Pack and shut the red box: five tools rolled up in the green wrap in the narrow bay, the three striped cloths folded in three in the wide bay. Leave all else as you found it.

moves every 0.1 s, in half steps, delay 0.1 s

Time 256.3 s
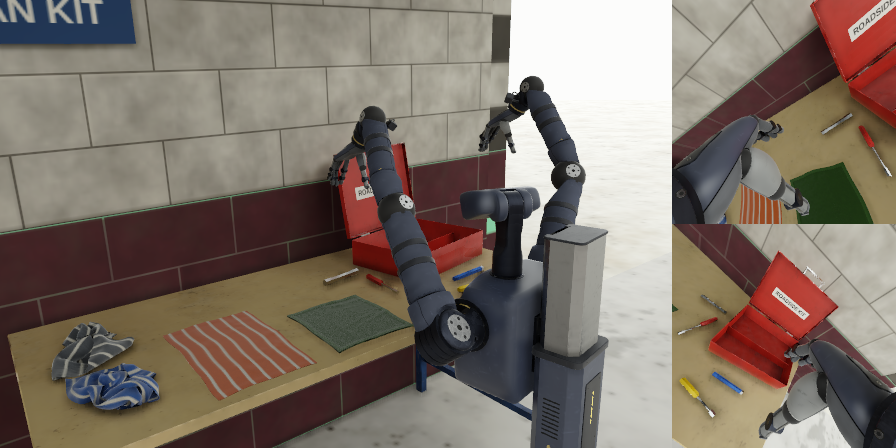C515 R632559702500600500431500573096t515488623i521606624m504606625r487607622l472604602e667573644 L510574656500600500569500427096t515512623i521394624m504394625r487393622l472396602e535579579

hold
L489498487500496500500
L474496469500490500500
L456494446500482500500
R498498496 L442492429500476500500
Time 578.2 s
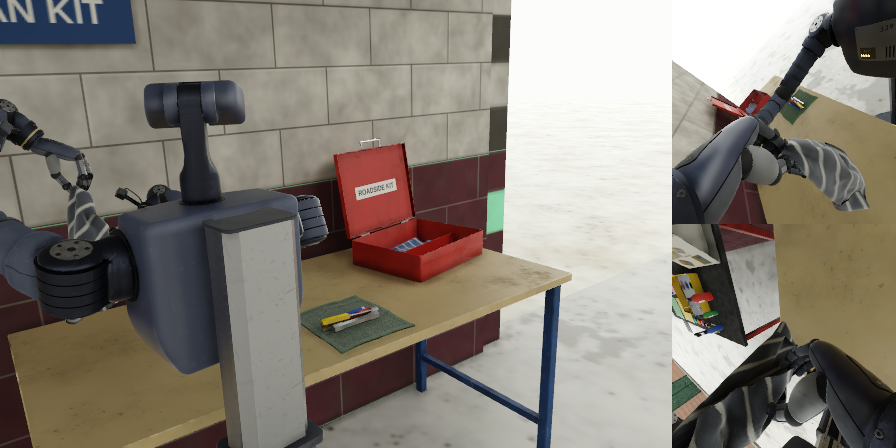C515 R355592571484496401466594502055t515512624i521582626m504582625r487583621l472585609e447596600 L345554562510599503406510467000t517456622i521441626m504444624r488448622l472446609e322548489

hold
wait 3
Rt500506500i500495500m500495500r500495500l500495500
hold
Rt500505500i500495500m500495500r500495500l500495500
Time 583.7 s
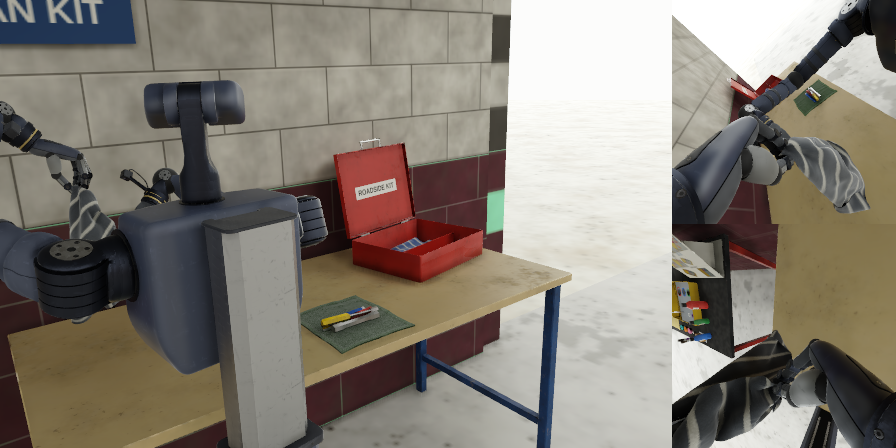C515 R360589576485518403457587523000t516540625i522549625m508548626r487547621l472549609e451590603 L344555564510599506416512447000t517456622i521441626m504444624r488448622l472446609e319548483

R514486515519498507500 L498498503501480498500
R514488515521498508500 L498500503501480498500
R514488515520498510500 L501500503501482498500
R514488515518498508500 L501500503503482499500
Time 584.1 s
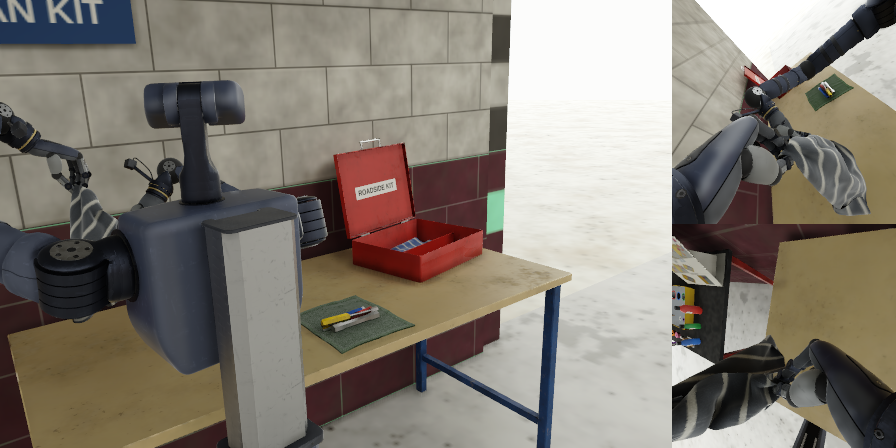C515 R363587580485532406452580535000t516540625i522549625m508548626r487547621l472549609e454587605 L344554565511599509425514435000t517456622i521441626m504444624r488448622l472446609e318548479

R514486515519498507500 L498500503503480499500
R513488513518498506500 L498500503501482498500
R512490512515500506500 L499500502501486498500
R508492510510500506500 L499500502500490500500
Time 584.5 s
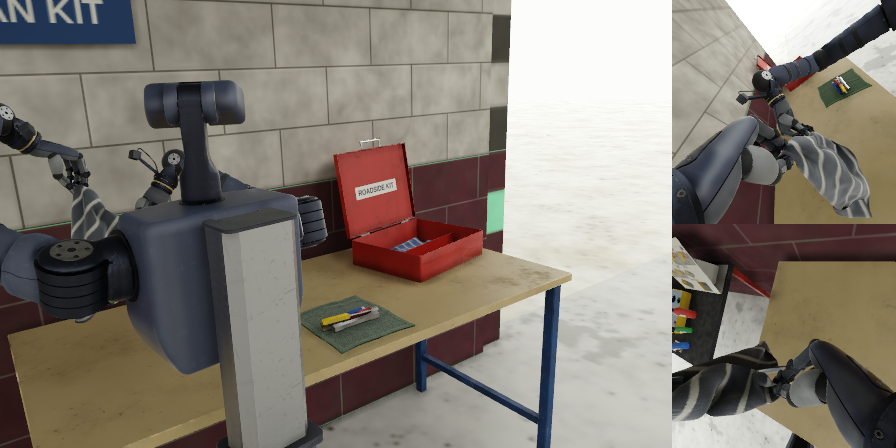C515 R366585583484543411447572545000t516540625i522549625m508548626r487547621l472549609e457584606 L344554566510599511435515426000t517456622i521441626m504444624r488448622l472446609e316548476

R506494506509498505500 L501498503500492500500
hold
hold
hold
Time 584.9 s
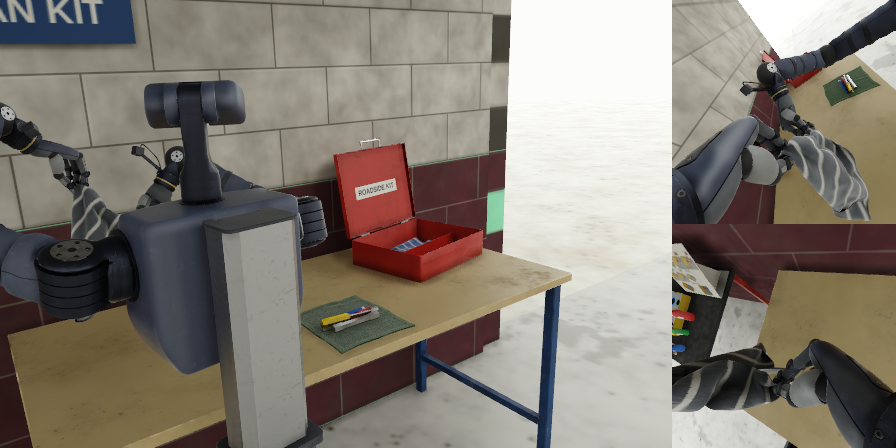C515 R367584584484547413445568548000t516540625i522549625m508548626r487547621l472549609e459583607 L344554566510599512439515423000t517456622i521441626m504444624r488448622l472446609e316548475

hold
hold
hold
hold
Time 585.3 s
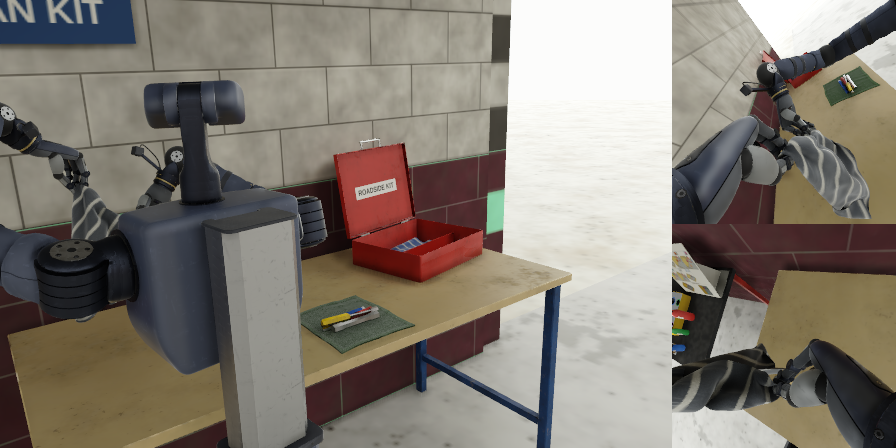C515 R367584584484547413445568548000t516540625i522549625m508548626r487547621l472549609e459583607 L344554566510599512439515423000t517456622i521441626m504444624r488448622l472446609e316548475

hold
hold
hold
R504494505506500501500 L499500502500494500500
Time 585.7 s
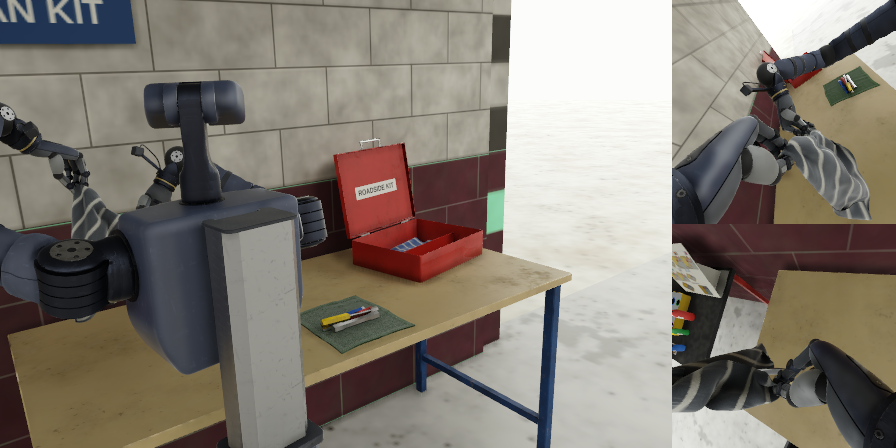C515 R367584584484547413445569548000t516540625i522549625m508548626r487547621l472549609e459583607 L344554566510599512439515423000t517456622i521441626m504444624r488448622l472446609e316548475

R506488510511500504500 L497500505500488500500
R507482516516498507500 L497500510503484499500
R509480520519498507500 L496500511503480499500e500492488
R509478520521498508500e515476506 L496500511503478499500e500488488
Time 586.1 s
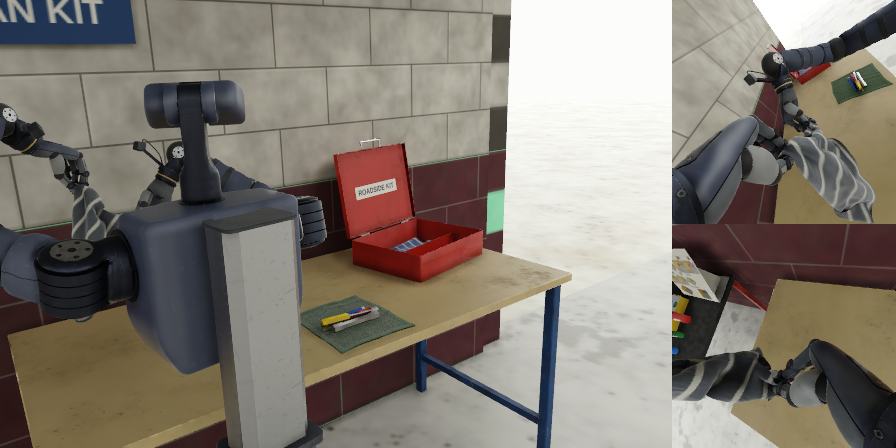C515 R368581587483555418442562553000t516540625i522549625m508548626r487547621l472549609e460581607 L343555568509599513446516417000t517456622i521441626m504444624r488448622l472446609e316548474

R509480520521498508500 L496500511503478499500e500492488
R510478518521498508500 L496500511503480499500e501492491
R510480518521498508500 L496500511503480499500
R509478520520498510500 L493500512503478499500
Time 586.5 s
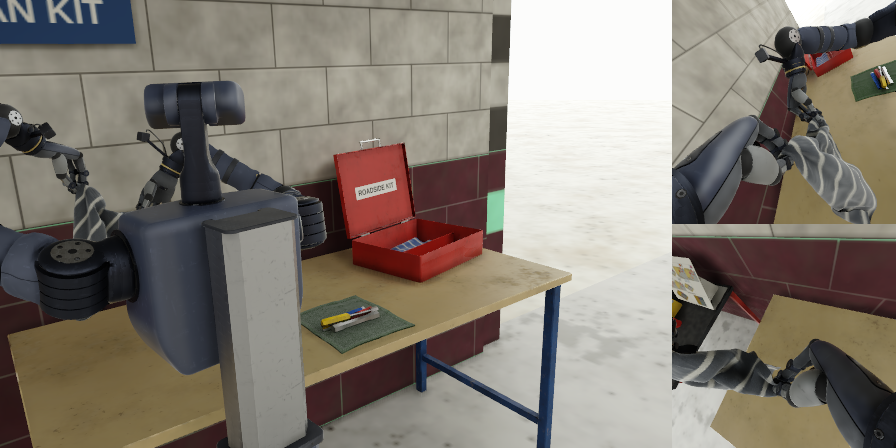C515 R370577592481566427438549561000t516540625i522549625m508548626r487547621l472549609e463577608 L342555570507598516460518410000t517456622i521441626m504444624r488448622l472446609e316546471

R509478520520498510500 L495500513503478499500
R509478520521498508500 L496500511503480499500
R511480521521500508500 L496500511503480499500
R512480519520498510500 L496500511503478499500
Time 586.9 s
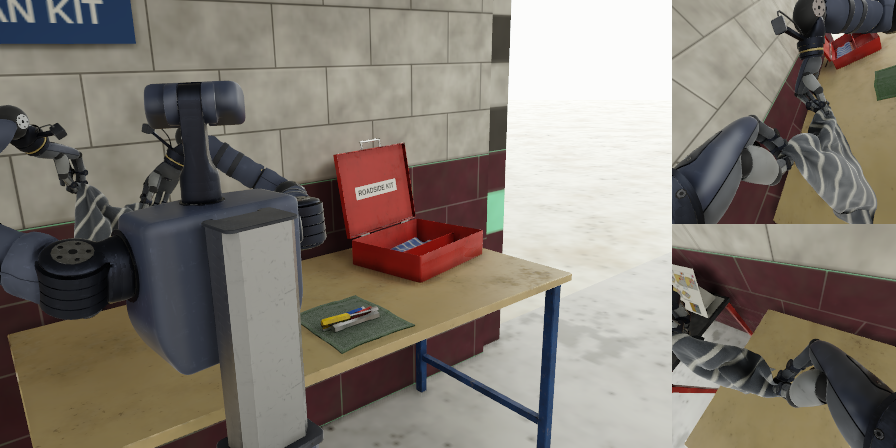C515 R372573597477575438435535567000t516540625i522549625m508548626r487547621l472549609e466574609 L340555573505598519475520405000t517456622i521441626m504444624r488448622l472446609e316544470

R510480518520498510500 L496500511503478499500
R508480518521498508500 L497500512503480499500
R509480517521498508500 L496500511503480499500
R507480516521498508500 L496502511503478499500
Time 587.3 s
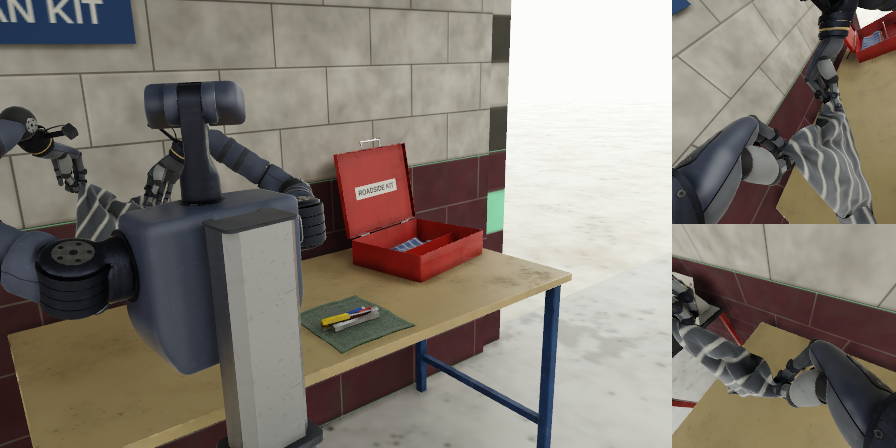C515 R374569601473582450432520570000t516540625i522549625m508548626r487547621l472549609e469572610 L339555576502598522491522403000t517456622i521441626m504444624r488448622l472446609e317542470

R505480512521498508500 L497500510503478499500
R505480512520498510500 L498500508503480502500e507480500
R505480512520498510500 L495500509503480502500
R505482512521498508500 L497500510503478502500
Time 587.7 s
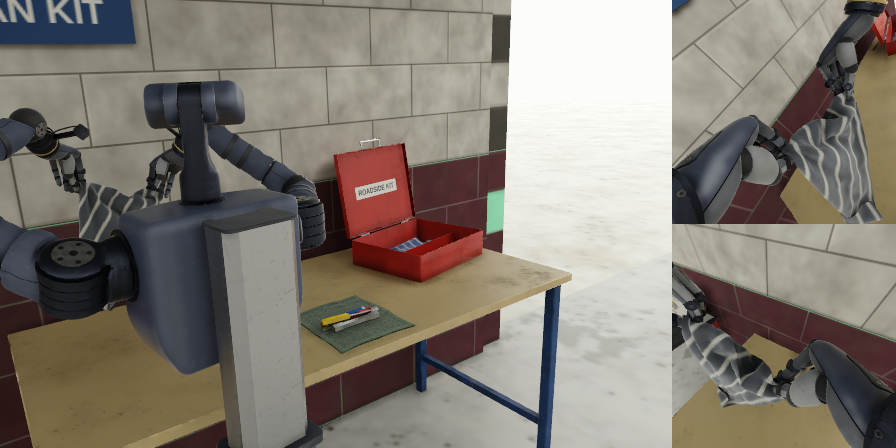C515 R375565605468587463430505571000t516540625i522549625m508548626r487547621l472549609e472570610 L338555578498597524506524403000t517456622i521441626m504444624r488448622l472446609e318539470

R505482512521498508500 L497502510504478500500
R503482514521498508500 L495502509503480499500
R503482514520498510500 L497500510502480501500
R505482512520498510500 L497500510503478502500
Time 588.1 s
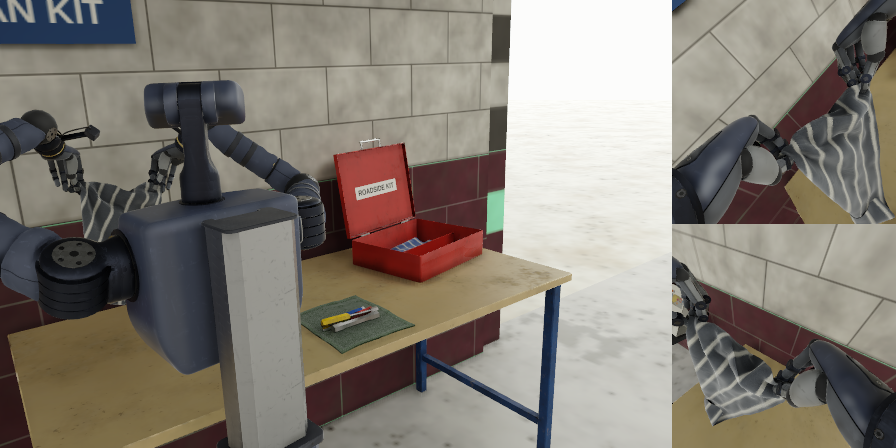C515 R375561608463590476429489570000t516540625i522549625m508548626r487547621l472549609e475569610 L337555581494597525521526406000t517455622i521441626m504444624r488448622l472446609e319536471

R506482510521498508500 L498500508504478500500
R506482510519500507500 L498500508503482499500
R502486508515500506500 L496500507502484501500
R500490507511498504500 L497500505502488501500
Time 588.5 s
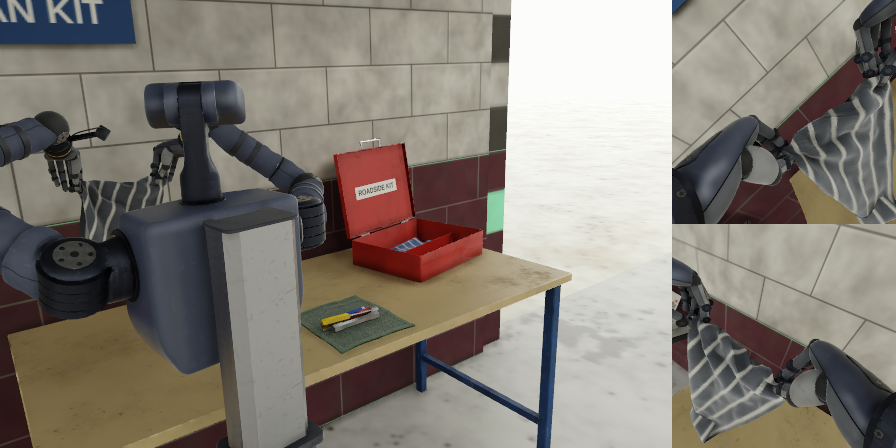C515 R376557611458590489430475567000t516540625i522548625m508548626r487547621l472549609e477569610 L336556583490596526535528411000t517455622i521441626m504444624r488448622l472446609e321534473

R501494505510498503500 L500500504502492501500
L499502502
L500502500500498500500
Le504494498
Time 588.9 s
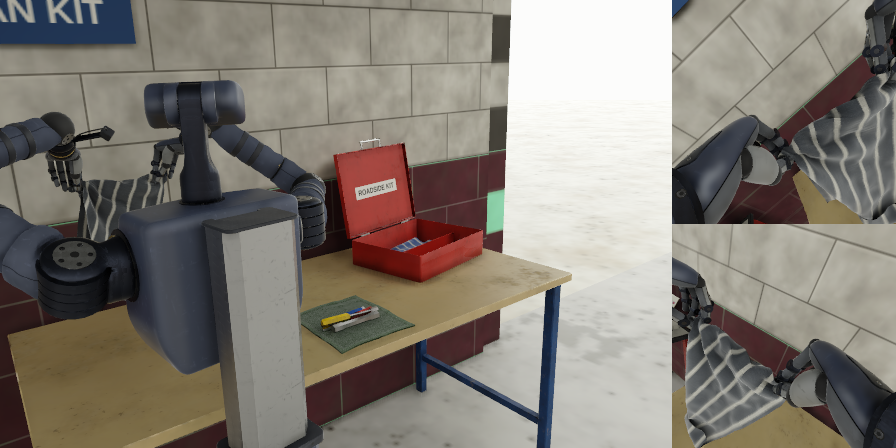C515 R376556612457590494429470564000t516540625i522548625m508548626r487547621l472549609e479569610 L336556583488596527540530413000t517455622i521441626m504444624r488448622l472446609e322533475

Re503492499
L501498498
hold
hold
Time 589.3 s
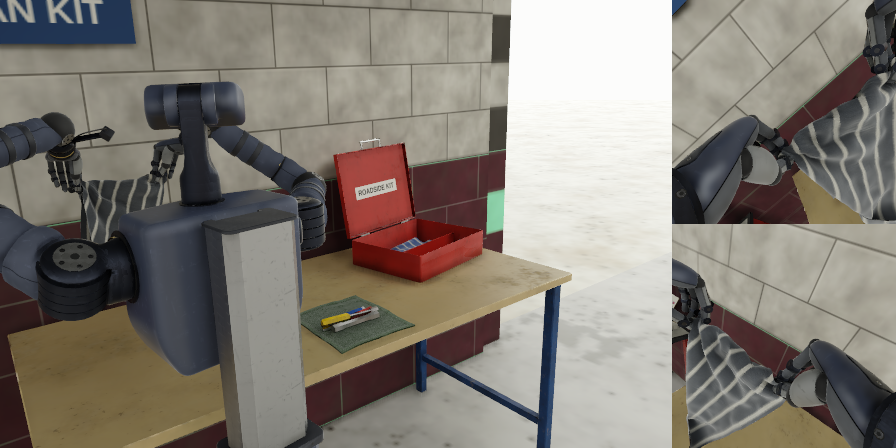C515 R376556612457590494429471564000t516540625i522548625m508548626r487547621l472549609e479568610 L336556583488596527540529413000t517455622i521441626m504444624r488448622l472446609e323532474

hold
hold
hold
hold
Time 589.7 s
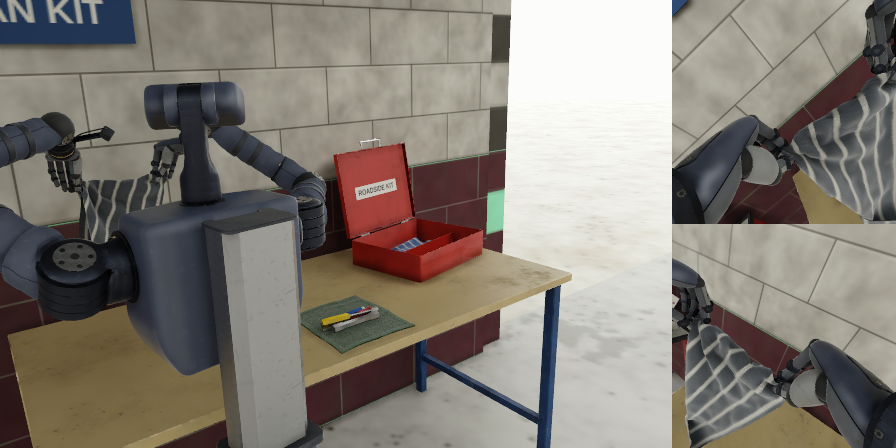C515 R376556612457590494429471564000t516540625i522548625m508548626r487547621l472549609e479568610 L336556583488596527540529413000t517455622i521441626m504444624r488448622l472446609e323532474

hold
hold
hold
hold
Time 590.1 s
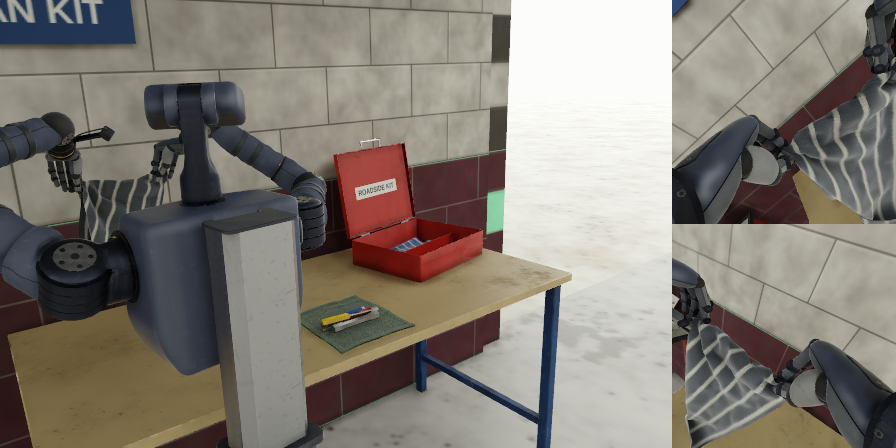C515 R376556612457590494429471564000t516540625i522548625m508548626r487547621l472549609e479568610 L336556583488596527540529413000t517455622i521441626m504444624r488448622l472446609e323532474

hold
hold
hold
hold
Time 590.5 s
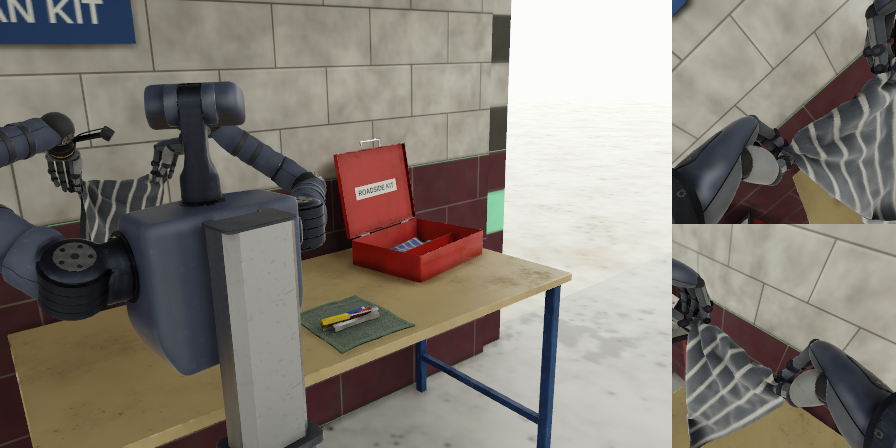C515 R376556612457590494429471564000t516540625i522548625m508548626r487547621l472549609e479568610 L336556583488596527540529413000t517455622i521441626m504444624r488448622l472446609e323532474

hold
hold
hold
hold
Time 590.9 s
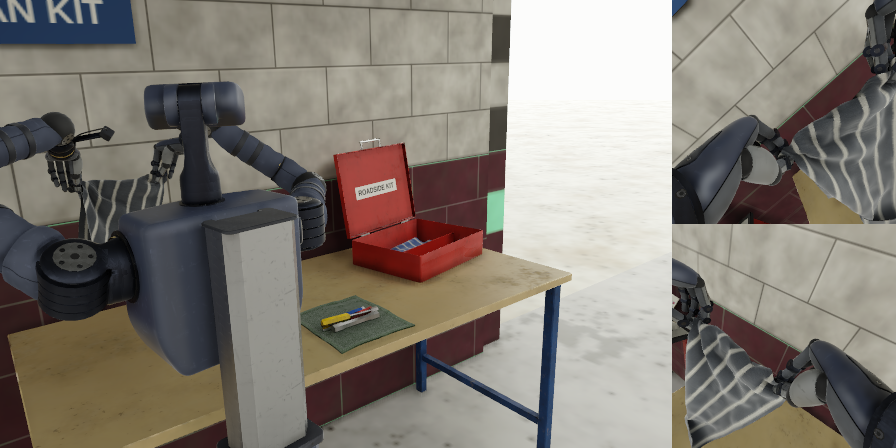C515 R376556612457590494429471564000t516540625i522548625m508548626r487547621l472549609e479568610 L336556583488596527540529413000t517455622i521441626m504444624r488448622l472446609e323532474

hold
hold
hold
hold
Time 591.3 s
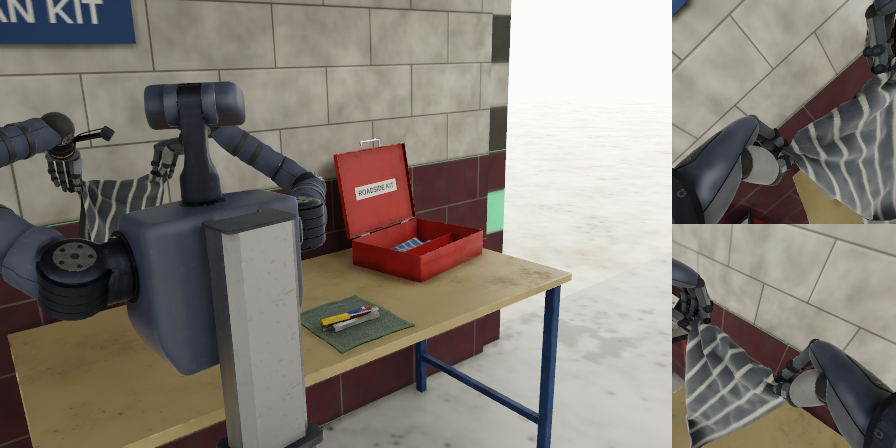C515 R376556612457590494429471564000t516540625i522548625m508548626r487547621l472549609e479568610 L336556583488596527540529413000t517455622i521441626m504444624r488448622l472446609e323532474

hold
hold
hold
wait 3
R528474465 L524476463
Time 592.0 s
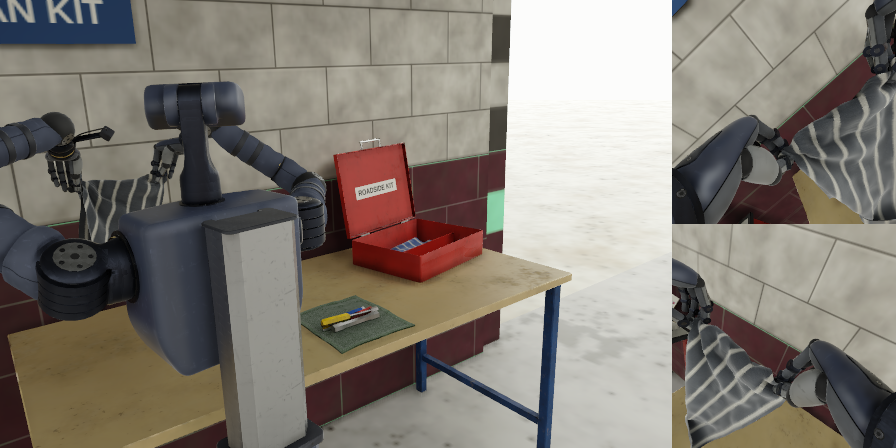C515 R376556612457590494429471564000t516540625i522548625m508548626r487547621l472549609e479568610 L336556583488596527540529413000t517455622i521441626m504444624r488448622l472446609e323532474

R541464447 L538464444
R494520510 L493520508e496508507
R444576574 L444576574e493536551
R487522518 L487524518e498504503
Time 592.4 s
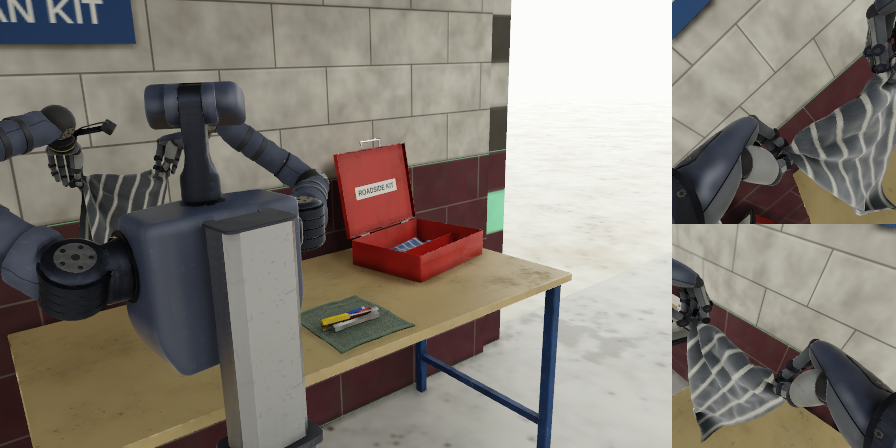C515 R380554608456590494430470564000t516540625i522548625m508548626r487547621l472549609e481567610 L339553578488595528540530413000t517455622i521441626m504444624r488448622l472446609e322532472

R553442431 L553444431e505464445
R523476469 L521474468e501492487
R459554553 L459554553e495538555
R475528534 L475528534e498520534
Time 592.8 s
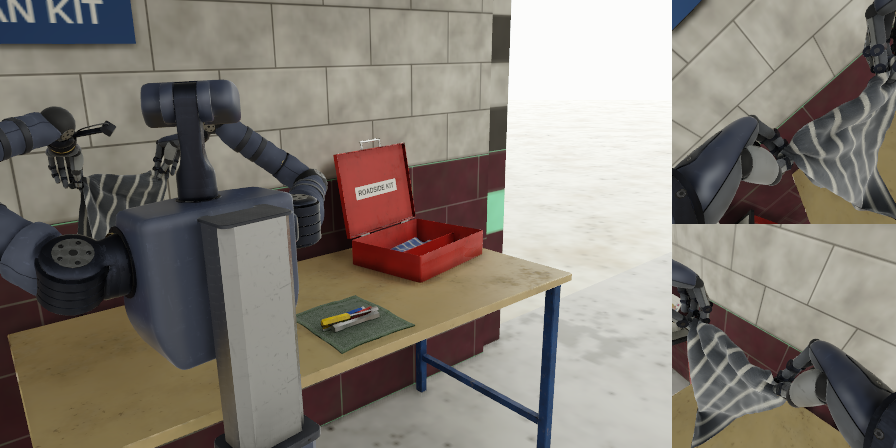C515 R379554609456590494430470565000t516540625i522548625m508548626r487547621l472549609e482567610 L338554579488596527540530413000t517455622i521441626m504444624r488448622l472446609e322531470

R524456475 L521454473e506474474
R523462474 L519460472e505478475
R495502504 L495502504e500506512
R482520519 L483520520e498512520
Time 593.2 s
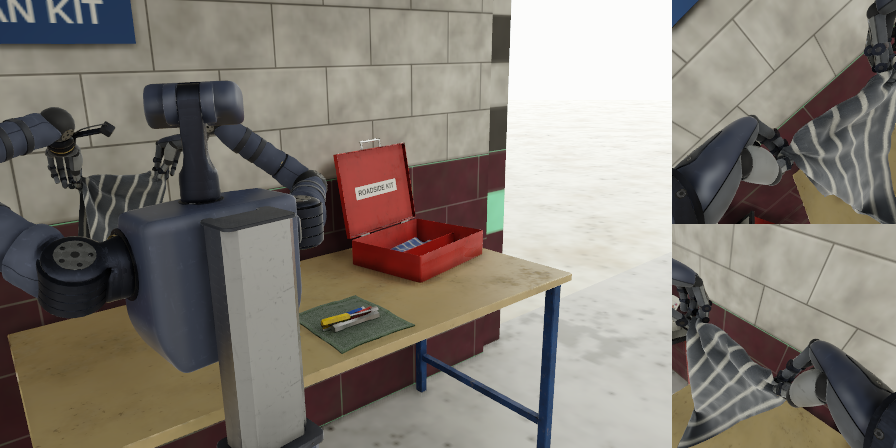C515 R379553610456590494430470565000t516540625i522548625m508548626r487547621l472549609e480567610 L338553580488596527540529413000t517455622i521441626m504444624r488448622l472446609e323531471

L486516520
hold
hold
hold
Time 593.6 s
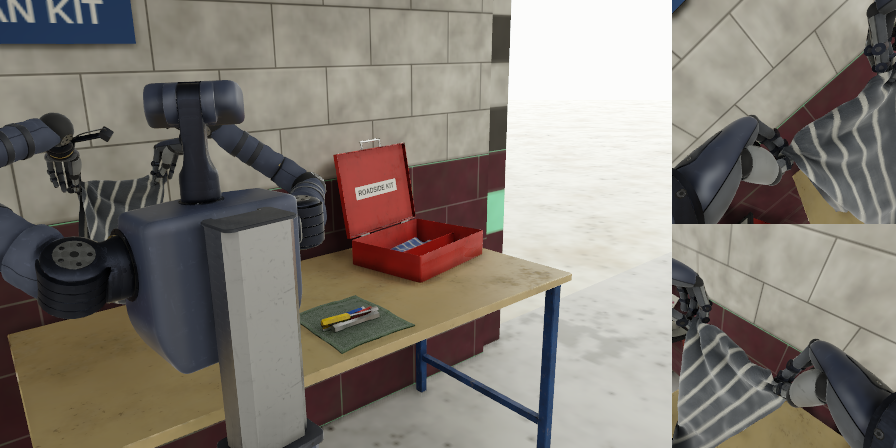C515 R376557613457590493429471564000t516540625i522548625m508548626r487547621l472549609e479568610 L335556584488596526540529413000t517455622i521441626m504444624r488448622l472446609e322532474

hold
hold
hold
R498502503 L498502503
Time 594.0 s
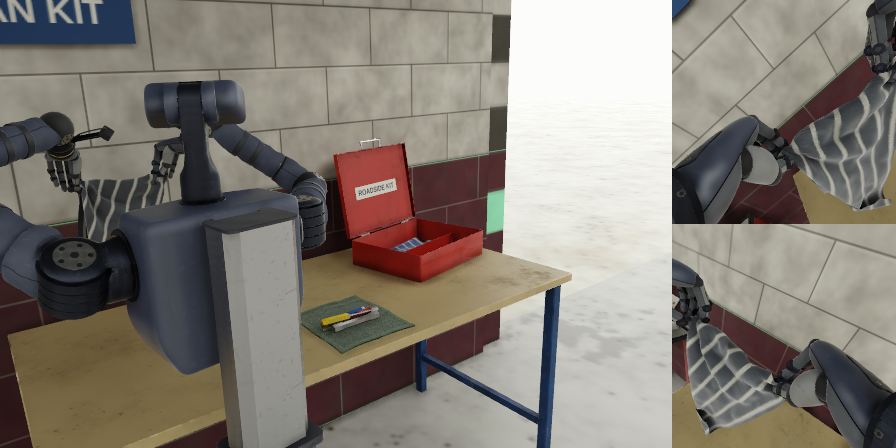C515 R377556612456590494429470564000t516540625i522548625m508548626r487547621l472549609e479568610 L336556583488596527540530413000t517455622i521441626m504444624r488448622l472446609e322532474

R498500503 L498500503
L499500502
hold
hold
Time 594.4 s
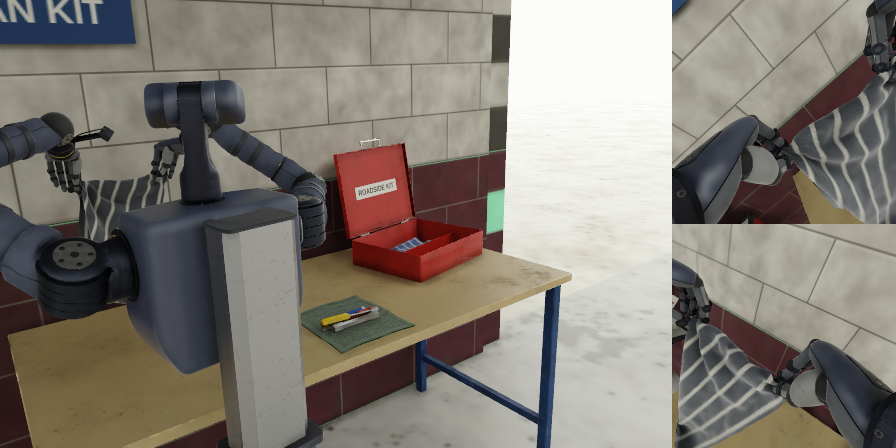C515 R376556613457590494429470564000t516540625i522548625m508548626r487547621l472549609e479568610 L335556583488596527540529413000t517455622i521441626m504444624r488448622l472446609e322532474

hold
hold
hold
hold
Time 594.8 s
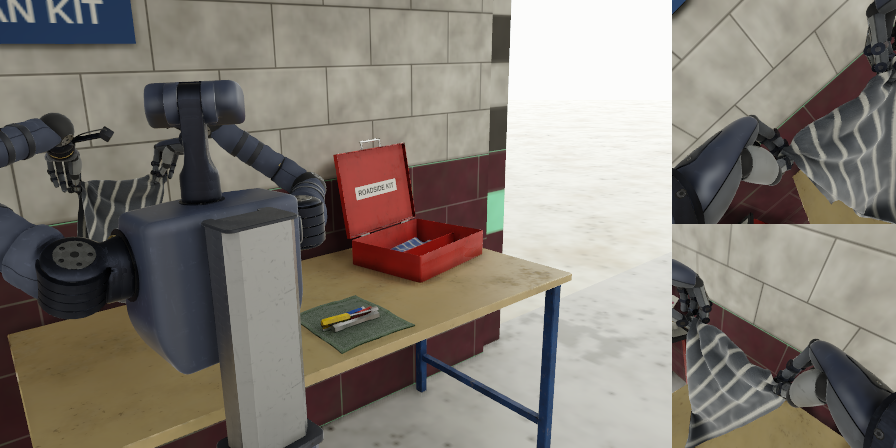C515 R376556613457590494429471564000t516540625i522548625m508548626r487547621l472549609e479568610 L335556584488596527540529413000t517455622i521441626m504444624r488448622l472446609e322532474

hold
hold
hold
hold
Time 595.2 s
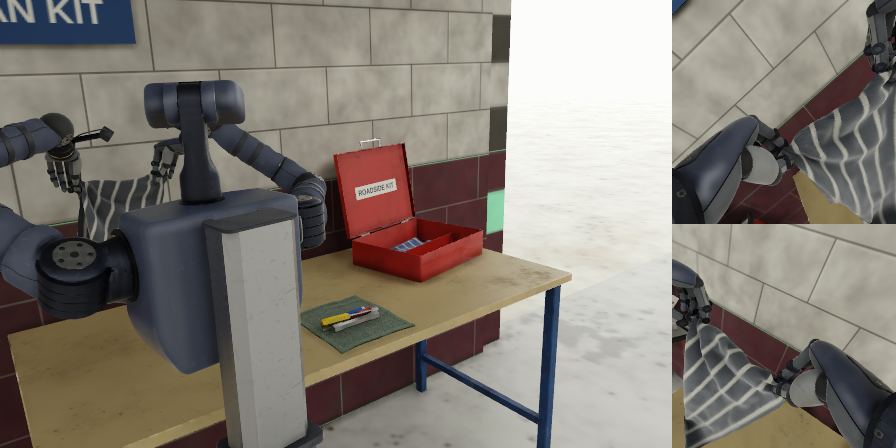C515 R376556613457590494429471564000t516540625i522548625m508548626r487547621l472549609e479568610 L335556584488596527540529413000t517455622i521441626m504444624r488448622l472446609e322532474

hold
hold
hold
hold
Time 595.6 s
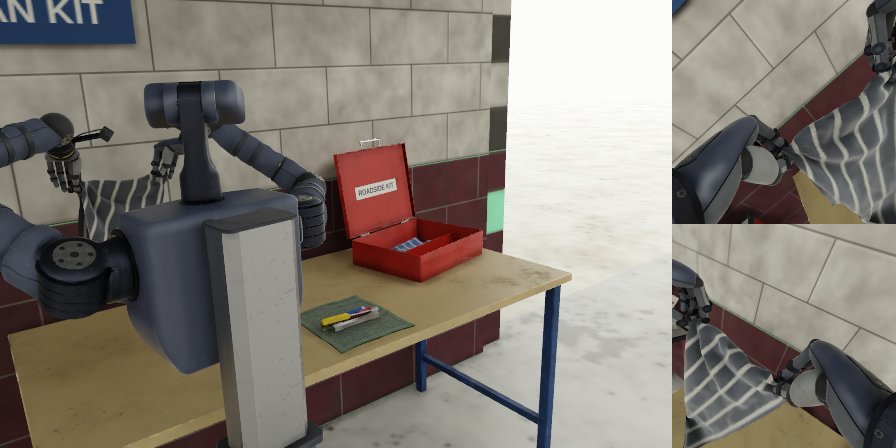C515 R376556613457590494429471564000t516540625i522548625m508548626r487547621l472549609e479568610 L335556584488596527540529413000t517455622i521441626m504444624r488448622l472446609e322532474

hold
hold
hold
hold
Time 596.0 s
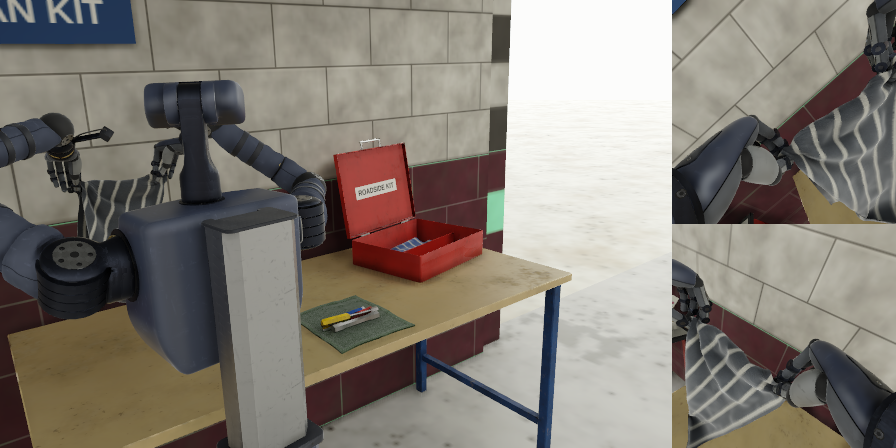C515 R376556613457590494429471564000t516540625i522548625m508548626r487547621l472549609e479568610 L335556584488596527540529413000t517455622i521441626m504444624r488448622l472446609e322532474

hold
hold
hold
hold
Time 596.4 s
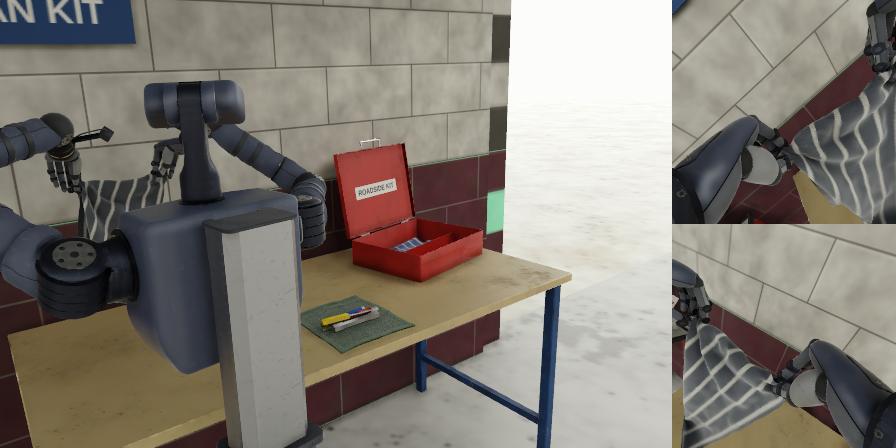C515 R376556613457590494429471564000t516540625i522548625m508548626r487547621l472549609e479568610 L335556584488596527540529413000t517455622i521441626m504444624r488448622l472446609e322532474

hold
hold
hold
hold
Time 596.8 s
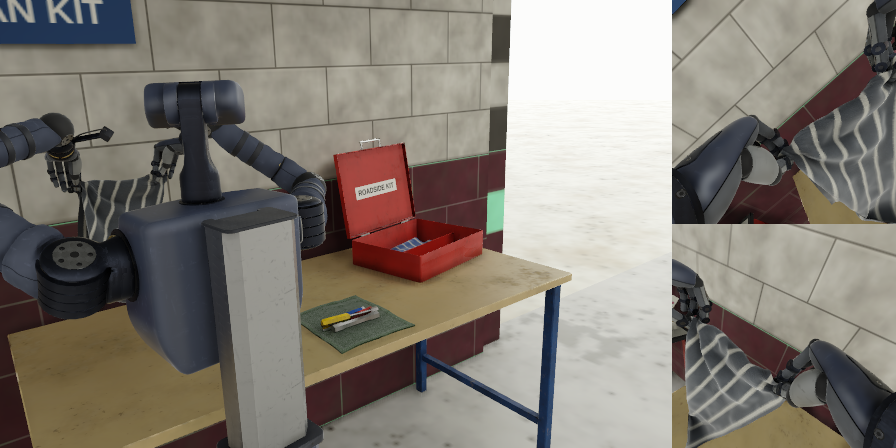C515 R376556613457590494429471564000t516540625i522548625m508548626r487547621l472549609e479568610 L335556584488596527540529413000t517455622i521441626m504444624r488448622l472446609e322532474

hold
hold
hold
hold
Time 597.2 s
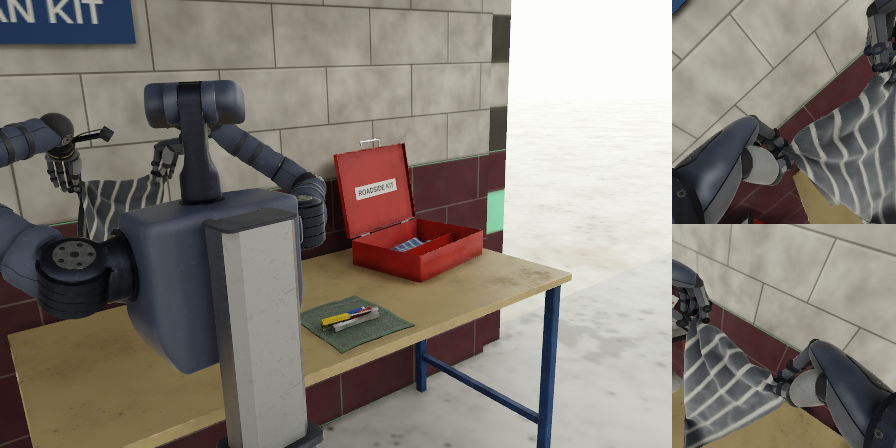C515 R376556613457590494429471564000t516540625i522548625m508548626r487547621l472549609e479568610 L335556584488596527540529413000t517455622i521441626m504444624r488448622l472446609e322532474

R460456469 L457456467500488500500
R437432453 L433432448500478500500
R510508506 L511508504501476498500e520480526
R611610580 L613612581498476499500e547488616
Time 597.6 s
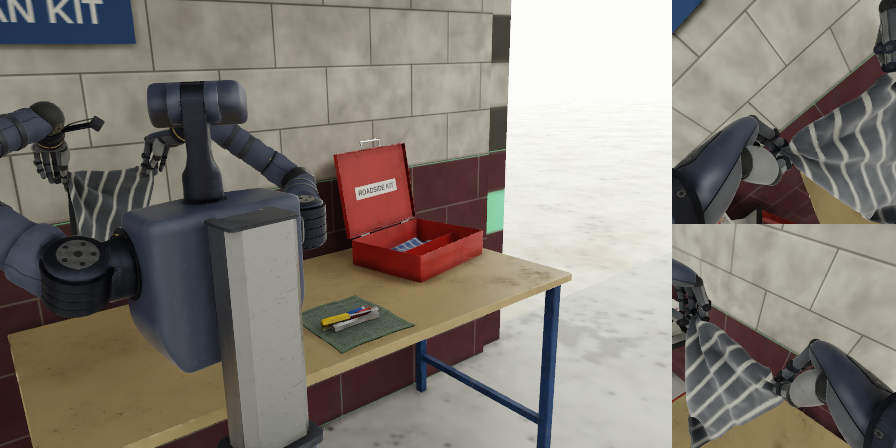C515 R369549609456590493429471564000t516540625i522548625m508548626r487547621l472549609e470563609 L328548579486596526547530417000t517455622i521441626m504444624r488448622l472446609e322531470

R580564561 L580564561498478503500e534488576
R457436474 L457430474498478503500e498478457
R402400426 L402396426500480500500e485478424
R482506471 L483516474e511494521
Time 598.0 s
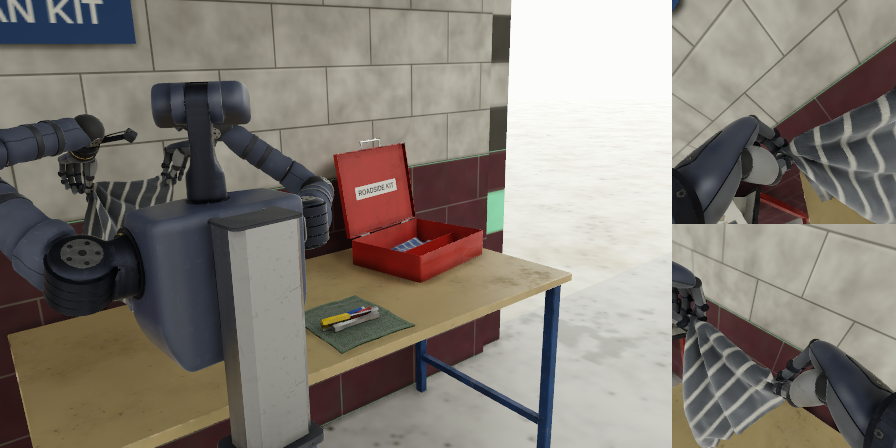C515 R379555617455589492430471565000t516540625i522548625m508548626r487547621l472549609e477567610 L337553587480596521560529426000t517455622i521441626m504444624r488448622l472446609e327527478

R570606539 L570620542e540510610
R527538521 L528544524501510498500e518502548
R446418470 L447412468499522502500e476496427
R460432469 L458422468499526502500
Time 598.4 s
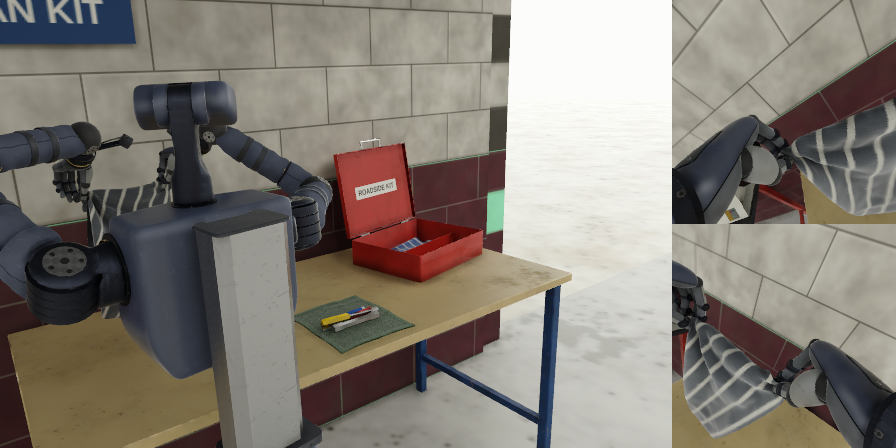C515 R377559614457590494429470564000t516540625i522548625m508548626r487547621l472549609e483571610 L336560584482596523562529427000t517455622i521441626m504444624r488448622l472446609e329528483

R512510495 L511512497502526501500
R529538515 L529544515500518500500
R519520518 L520520517500506500500
L511504513
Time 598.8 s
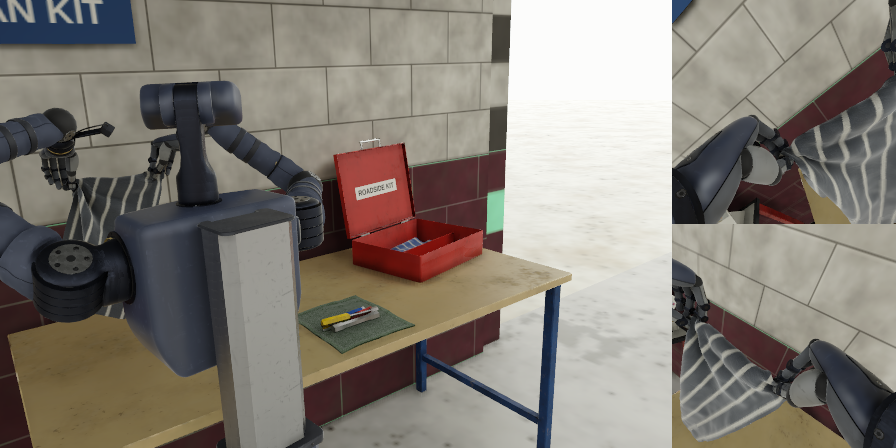C515 R375554611457590494429470564000t516540625i522548625m508548626r487547621l472549609e478568610 L334554582486596525549529418000t517455622i521441626m504444624r488448622l472446609e325530476

hold
hold
hold
hold
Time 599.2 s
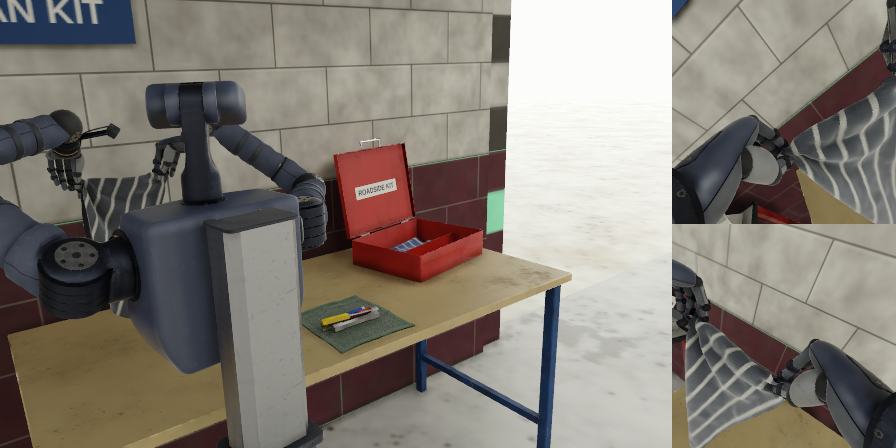C515 R377555613456590493429470564000t516540625i522548625m508548626r487547621l472549609e478569610 L335555584485596525548529418000t517455622i521441626m504444624r488448622l472446609e324530476

hold
R506500506 L507500504
R506500501 L506498501
R504498498 L504498498
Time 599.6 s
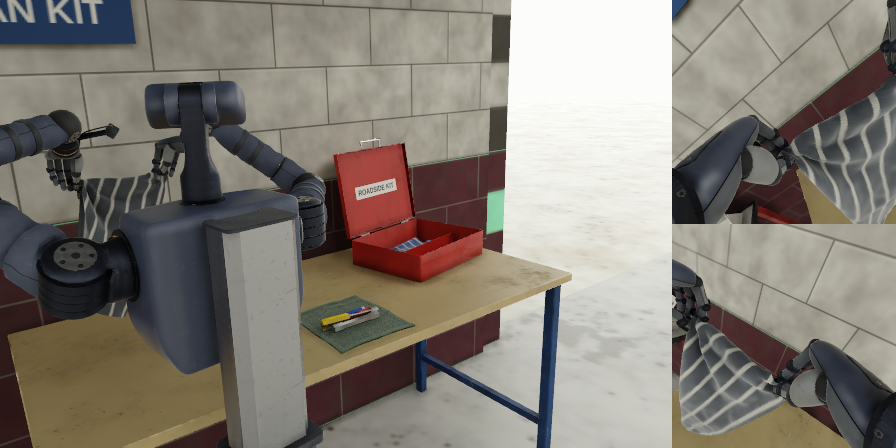C515 R377555614456590493429471564000t516540625i522548625m508548626r487547621l472549609e478568610 L335555584485596525549529418000t517455622i521441626m504444624r488448622l472446609e324530476

hold
hold
hold
hold
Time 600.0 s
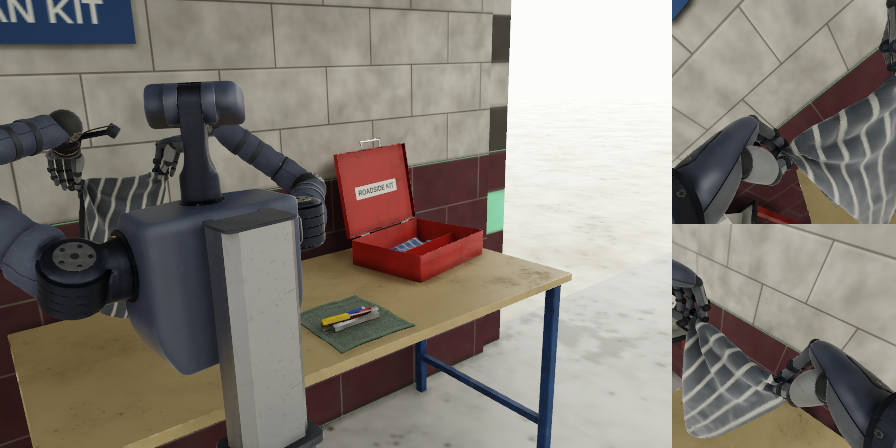C515 R377555613457590494429470564000t516540625i522548625m508548626r487547621l472549609e479569610 L336555583485596525549529418000t517455622i521441626m504444624r488448622l472446609e325530477

hold
hold
hold
hold
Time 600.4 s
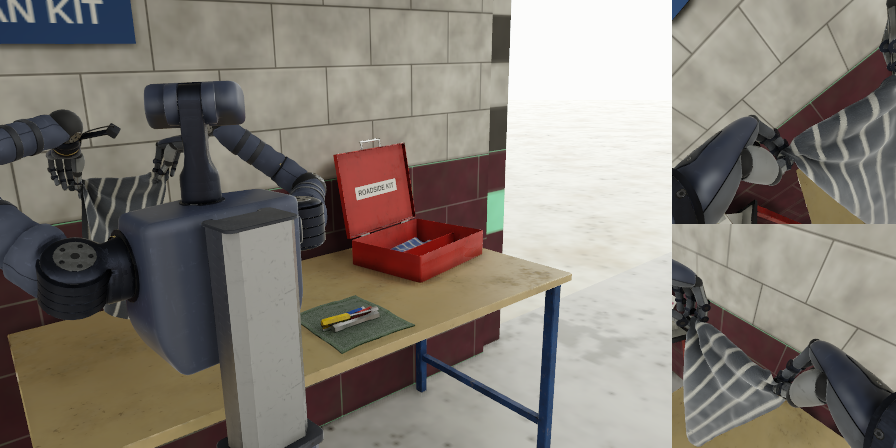C515 R377555613457590494429471564000t516540625i522548625m508548626r487547621l472549609e479569610 L336555584485596525549529418000t517455622i521441626m504444624r488448622l472446609e325530477

hold
hold
hold
hold
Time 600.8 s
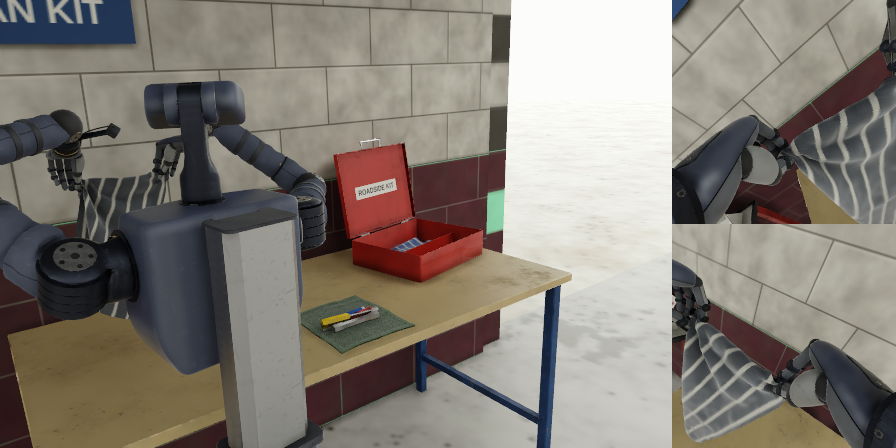C515 R377555613457590494429471564000t516540625i522548625m508548626r487547621l472549609e479569610 L336555584485596525549529418000t517455622i521441626m504444624r488448622l472446609e325530477

hold
hold
hold
hold
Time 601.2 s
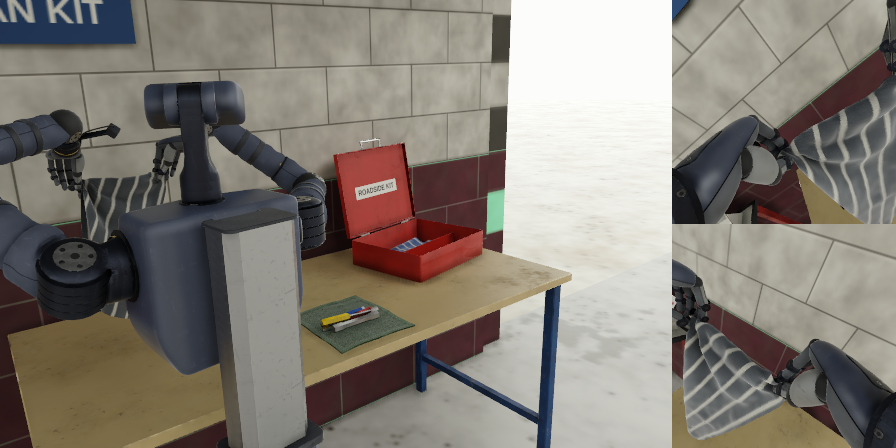C515 R377555613457590494429471564000t516540625i522548625m508548626r487547621l472549609e479569610 L336555584485596525549529418000t517455622i521441626m504444624r488448622l472446609e325530477

hold
hold
hold
hold
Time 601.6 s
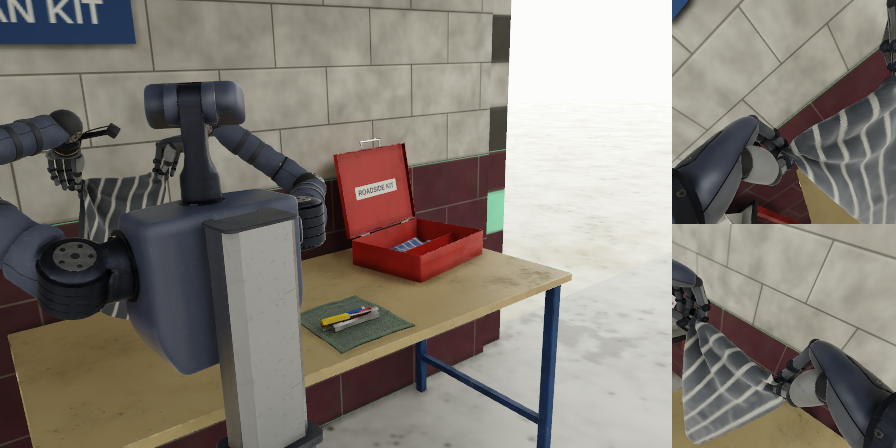C515 R377555613457590494429471564000t516540625i522548625m508548626r487547621l472549609e479569610 L336555584485596525549529418000t517455622i521441626m504444624r488448622l472446609e325530477

hold
hold
hold
hold
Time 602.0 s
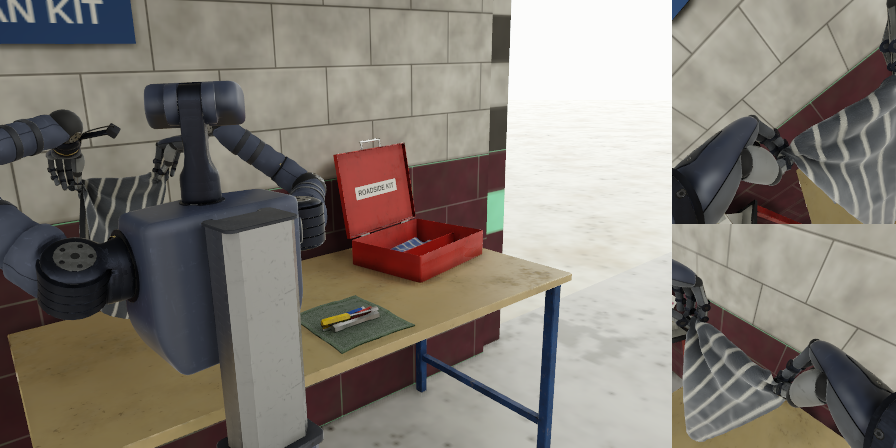C515 R377555613457590494429471564000t516540625i522548625m508548626r487547621l472549609e479569610 L336555584485596525549529418000t517455622i521441626m504444624r488448622l472446609e325530477

hold
hold
hold
hold
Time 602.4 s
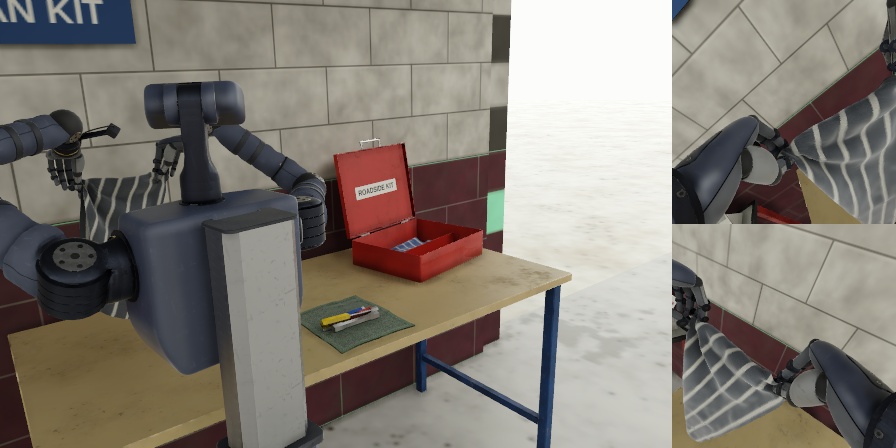C515 R377555613457590494429471564000t516540625i522548625m508548626r487547621l472549609e479569610 L336555584485596525549529418000t517455622i521441626m504444624r488448622l472446609e325530477

hold
hold
hold
hold
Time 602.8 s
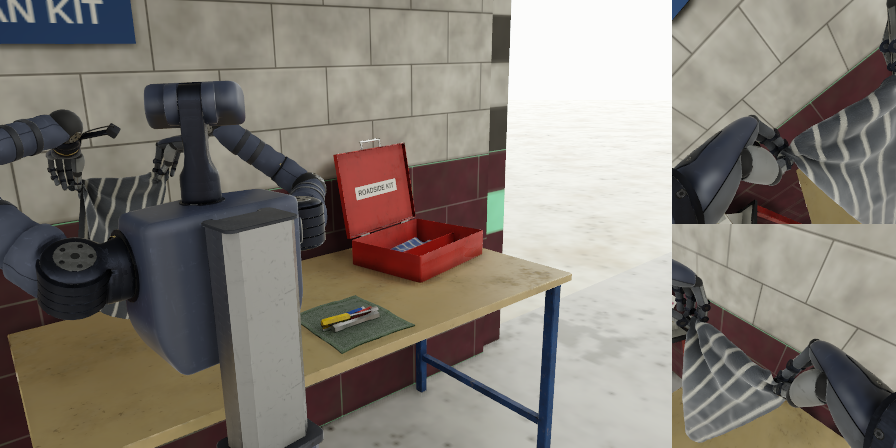C515 R377555613457590494429471564000t516540625i522548625m508548626r487547621l472549609e479569610 L336555584485596525549529418000t517455622i521441626m504444624r488448622l472446609e325530477

hold
hold
hold
hold
